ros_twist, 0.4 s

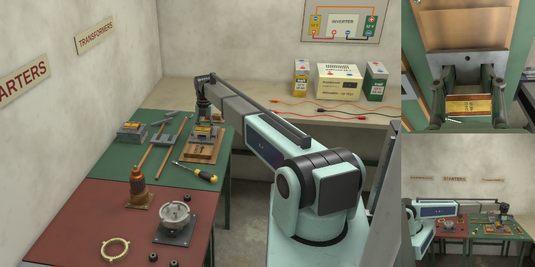R 457 -728 59, 0 -1 -100, -100 0 0, 44. Base. Camera 167 666 890, 19 -84 -51, -98 -20 -3

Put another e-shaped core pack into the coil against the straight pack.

twist: {linear: {x: 0.001, y: -0.038, z: 0.051}, angular: {x: 0.05, y: -0.01, z: 0.00}}
gripper: {position: 0.044}
cmd_vel: {linear: {x: 0.000, y: 0.000}, angular: {z: 0.000}}
